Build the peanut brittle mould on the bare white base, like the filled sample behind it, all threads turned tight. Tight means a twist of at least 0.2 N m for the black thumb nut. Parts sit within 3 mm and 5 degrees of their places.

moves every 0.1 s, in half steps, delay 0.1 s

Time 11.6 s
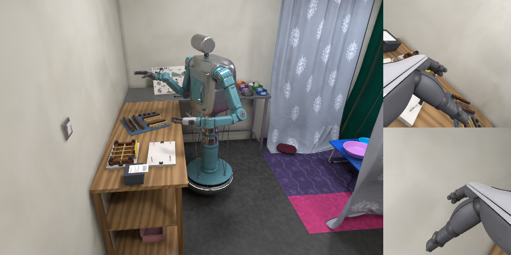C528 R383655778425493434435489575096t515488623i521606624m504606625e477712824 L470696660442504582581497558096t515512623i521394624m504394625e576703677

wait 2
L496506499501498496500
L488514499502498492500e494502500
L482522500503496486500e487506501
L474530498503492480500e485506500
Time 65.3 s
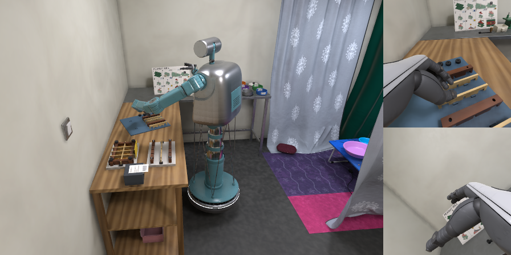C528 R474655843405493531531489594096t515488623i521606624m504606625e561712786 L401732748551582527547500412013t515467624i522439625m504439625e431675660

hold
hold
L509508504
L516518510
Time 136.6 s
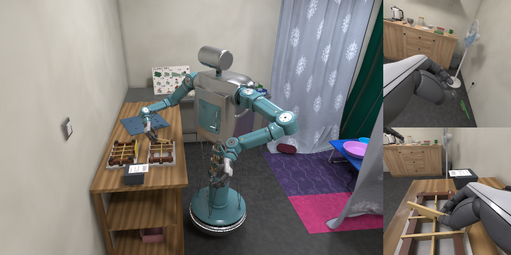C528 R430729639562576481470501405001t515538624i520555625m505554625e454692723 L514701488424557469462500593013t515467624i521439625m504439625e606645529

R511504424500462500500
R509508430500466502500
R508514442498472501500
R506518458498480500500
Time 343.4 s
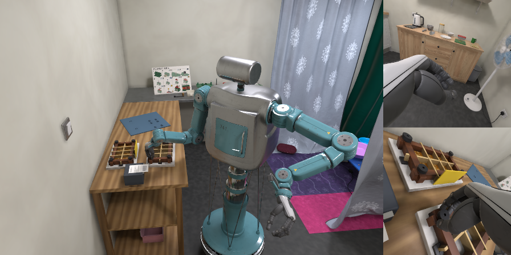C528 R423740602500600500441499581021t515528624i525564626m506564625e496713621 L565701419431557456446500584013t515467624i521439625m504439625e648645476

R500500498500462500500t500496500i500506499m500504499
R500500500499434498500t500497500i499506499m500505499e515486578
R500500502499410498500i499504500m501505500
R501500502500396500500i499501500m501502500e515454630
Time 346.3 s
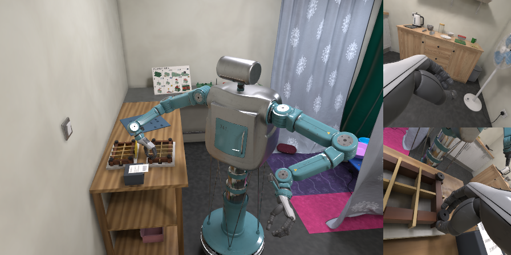C528 R423740602500600500587500450027t515525624i524568625m506568625e452670651 L565701419431557456446500584013t515467624i521439625m504439625e648645476

R500500500500502498500t500503500i500495500m500496500
R500500500500504498500t500498500i500495500m500496500
R500500500500508500500t500499500i500499500m500501500
R500500500500518502500t501508499i499497499m500497499
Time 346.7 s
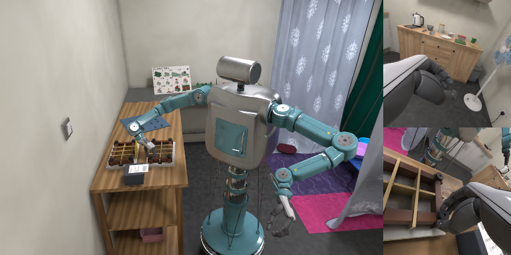C528 R423740602501600500586499448022t515527624i524564626m506564625e452670651 L565701419431557456446500584013t515467624i521439625m504439625e648645476

R500500502500532500500t501517496i498493497m499494497
R500500502500556500500t501515496
R500500500500578500500t502515496i499491498m500492497
R500500498500594500500i499491498
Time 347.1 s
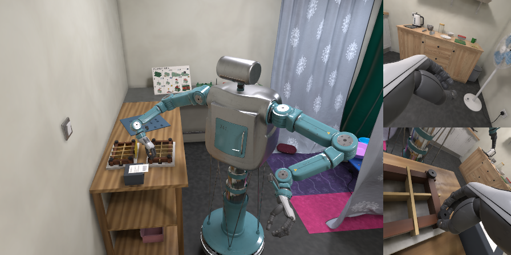C528 R423740603500600500566500425018t514530624i524563625m506563625e455668657 L565701419431557456446500584013t515467624i521439625m504439625e648645476

R500500498500600500500t502515496
R502500500500600500500t503517495i498491497m499492497
R501500502500598500500t503520494i498491497m499491497
R501502502500596500500t504521493i498490496m499490496e558500539
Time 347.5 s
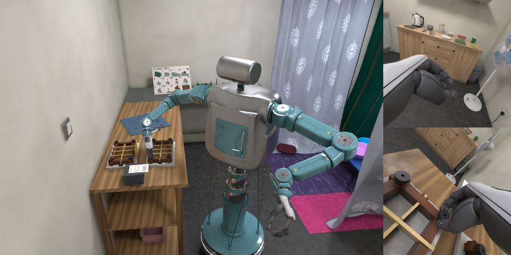C528 R423740602501600501503501400018t514529624i524562625m506563625e466665669 L565701419431557456446500584013t515467624i521439625m504439625e648645476

R502500500500590500500e570538524
R502500499500588500500e587576507
R502502499500596500500
R500502498500604502500
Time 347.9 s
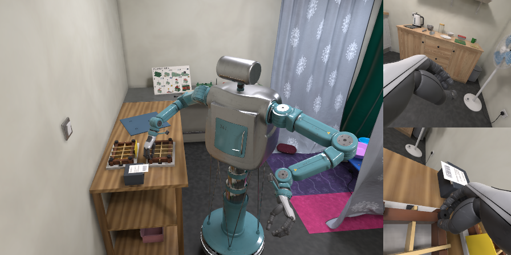C528 R423740602501600500449501414017t514530624i524562625m506563625e480671674 L565701419431557456446500584013t515467624i521439625m504439625e648645476

R500500498502610500500
R500500498502614500500
R500502498502616500500
R500500498500616500500
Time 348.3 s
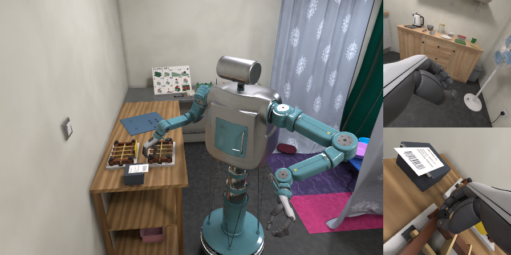C528 R423740603500600500401500483017t514530624i524563625m506563625e497695662 L565701419431557456446500584013t515467624i521439625m504439625e648645476

R500500498500614500500
R500500498502614499500
R501500496502600499500e468532389
R501500496502578500500
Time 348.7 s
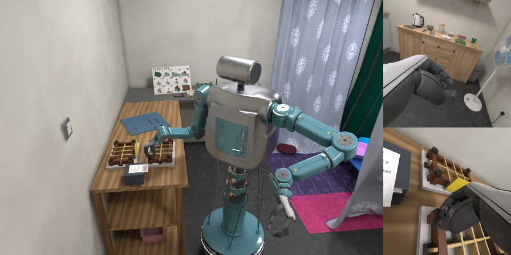C528 R423740602500600500420501560017t515531624i524563625m506563625e500710634 L565701419431557456446500584013t515467624i521439625m504439625e648645476

R500500498502548500500
hold
R500500498500504498500
hold
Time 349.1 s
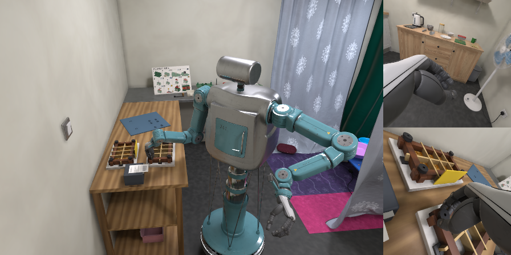C528 R423740602500600500441500581017t514531624i524563625m506563625e496713622 L565701419431557456446500584013t515467624i521439625m504439625e648645476

hold
Rt503513496i498492498m500493497
Rt501503499i500498499m500498499
Rt500499500i500501500m500501500
R500500498500494500500t500498500i500501500m500501500
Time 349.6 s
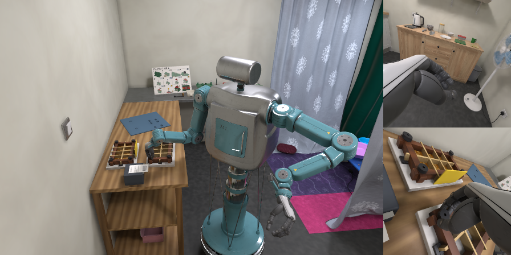C528 R423740602500600500442500581018t515530624i524563625m506563625e495713622 L565701419431557456446500584013t515467624i521439625m504439625e648645476

R500500498500480500500t500498500i500502500m500501500
R500500500500464500500t500498500i500502500m500502500
R500500500500436500500t500497500i500503500m500503500e515486578
R500500502500412500500m500503499
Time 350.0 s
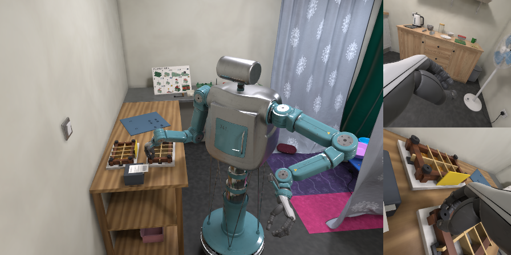C528 R423740602500600500431500573023t514528624i525566625m506566625e497712626 L565701419431557456446500584013t515467624i521439625m504439625e648645476

R500500502498396500500
R500500502498390500500t500498500m500501500e504436633
R500500500498386500500
R500498500498386500500t501499501i499501500
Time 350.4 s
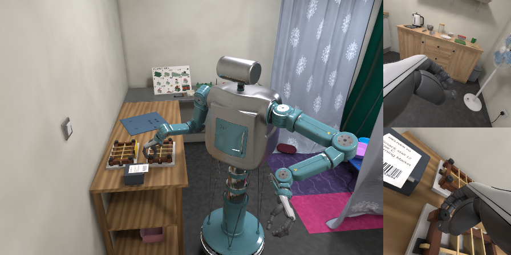C528 R423740602501600501401500513028t514526624i524568626m506569625e499704650 L565701419431557456446500584013t515467624i521439625m504439625e648645476

R500498502498386500500
R500498502498388500500
R498498501498400500500
R496498501498412500500
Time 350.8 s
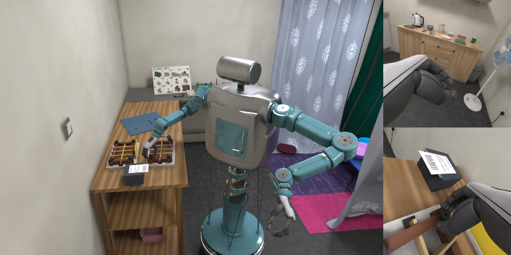C528 R424740602501600501423501437030t515525625i524569626m506569625e489681672 L565701419431557456446500584013t515467624i521439625m504439625e648645476

R496500501498420500500e417412502
R496500501498422500500e450472485
R498500501498420500500e474526473
R499498498498412500500e468534463
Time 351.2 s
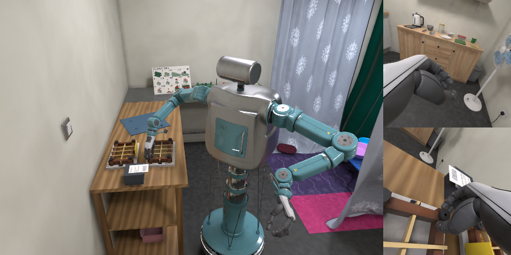C528 R423740603500600501465501406029t515525625i524569626m506569625e473664674 L565701419431557456446500584013t515467624i521439625m504439625e648645476

R501498496498400500500
R499498498500392500500
R498498500500392500500
R498498501500400500500
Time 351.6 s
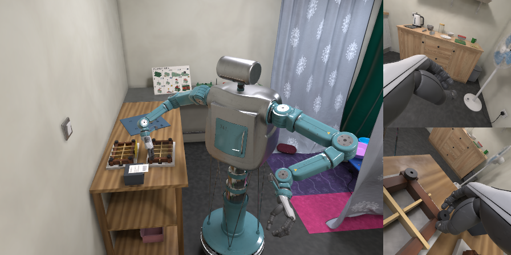C528 R423740602500600500529500404029t515525625i523569626m506569625e462668664 L565701419431557456446500584013t515467624i521439625m504439625e648645476

R498498500500416500500
R500498498500438500500
R500500498500466500500
hold
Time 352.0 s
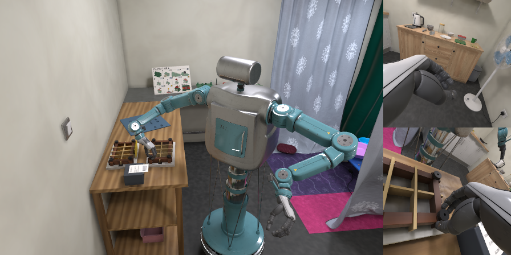C528 R423740602500600500584500446029t515525625i523569626m506569625e453670652 L565701419431557456446500584013t515467624i521439625m504439625e648645476

hold
hold
Rt500503500i500498500m501499500
Rt500507500i500495500m501495500
Ri500495500
